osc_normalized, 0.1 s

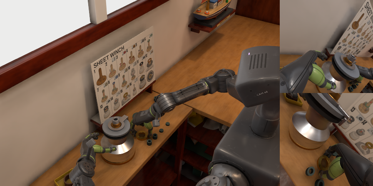R 508 -105 15, 0 -2 -100, 94 35 0, 50, tips 15 11 125, 24 75 126, 6 77 126, -10 40 66, -22 39 60. L 545 93 106, -11 -90 -42, -99 12 2, 88, tips 15 4 124, 24 -98 125, 6 -99 125, -10 -40 66, -22 -39 59. Base. Camera -53 669 979, 47 -64 -61, -81 -59 0

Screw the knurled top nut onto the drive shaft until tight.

[0.004, 0.002, 0.007, 0.000, 0.000, 0.000, 0.32, 0.000, 0.032, 0.000, 0.001, -0.014, 0.001, 0.000, -0.015, 0.000, 0.000, -0.006, -0.006, 0.006, 0.000, -0.006, 0.000, 0.000, 0.000, 0.000, 0.000, 0.000, -0.84, 0.000, 0.000, 0.000, 0.000, 0.000, 0.000, 0.000, 0.000, 0.000, 0.000, 0.000, 0.000, 0.000, 0.000, 0.000, 0.000, 0.000, 0.000]
